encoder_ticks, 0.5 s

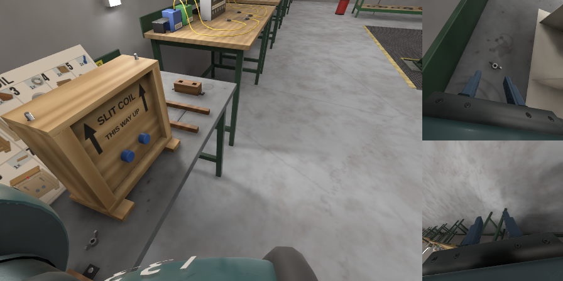R joints 69 81 -58 123 78 -75 -29, 449 -328 173, 48 10 -87, -84 34 -42, 44. L joints -2 104 -80 47 37 58 -103, 218 810 65, 63 6 -77, 9 -100 0, 49. Torso joints 277. Base. Head 19 43. Camera 107 27 469, 69 24 -69, 33 -94 0
2832,2965,1383,3452,2937,1190,1722,44,2028,3232,1139,2578,2474,2707,876,49,277,0,0,2048,2266,2541

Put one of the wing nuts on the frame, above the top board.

2832,2964,1383,3452,2936,1190,1723,44,2015,3210,1183,2557,2439,2695,894,49,277,0,0,2048,2266,2541
